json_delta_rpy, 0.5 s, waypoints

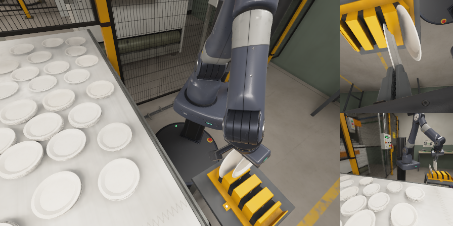R 342 227 989, -34 37 -86, -52 -84 -16, 4. Camera 669 70 1438, -62 -22 -75, -42 90 8

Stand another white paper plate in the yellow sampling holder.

{"arm": {"position": {"x": 8.0, "y": 9.1, "z": -48.4}, "rotation": {"roll": 3.4, "pitch": -2.0, "yaw": -0.4}, "grip": 0.00}}
